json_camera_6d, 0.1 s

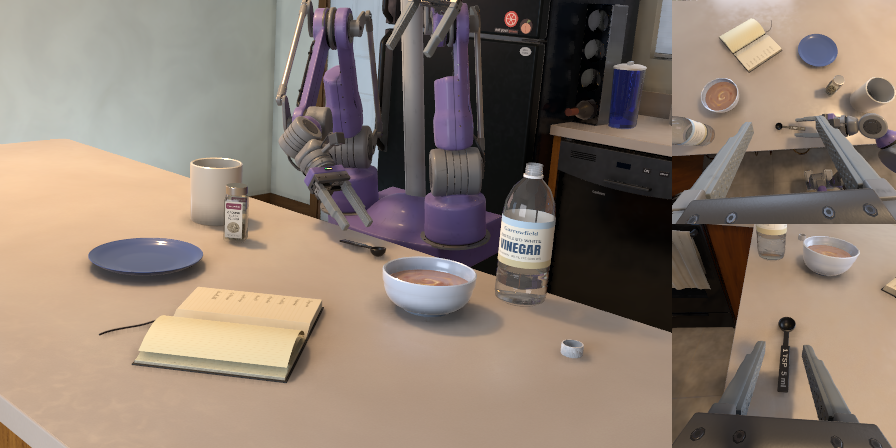R 38 -4 1765, 47 73 -49, -80 12 -59, 47. L 139 -331 1671, -49 86 -17, -71 -28 65, 80. Camera 517, 5 -96 -27
{"right": {"position": [0.038, -0.004, 1.765], "rotation": [0.374, -0.669, -0.642, -0.797, 0.122, -0.592], "gripper": 0.047}, "left": {"position": [0.139, -0.331, 1.671], "rotation": [-0.508, -0.432, -0.745, -0.712, -0.277, 0.646], "gripper": 0.080}}

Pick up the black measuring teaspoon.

{"right": {"position": [0.043, 0.017, 1.758], "rotation": [0.372, -0.669, -0.644, -0.800, 0.121, -0.588], "gripper": 0.033}, "left": {"position": [0.139, -0.331, 1.671], "rotation": [-0.508, -0.432, -0.745, -0.712, -0.277, 0.646], "gripper": 0.080}}
